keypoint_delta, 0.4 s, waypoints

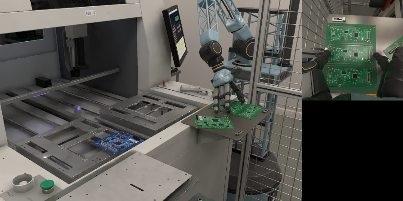R 402 544 1374, 42 84 -35, -64 0 -77, 130, tips 0 -78 176, 30 123 159, 0 75 178, -30 124 157. Camera 1472, 0 36 93, 100 0 0

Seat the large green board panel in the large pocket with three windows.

R500500500468500461532501538t500522502i500493506m500468501r500492507
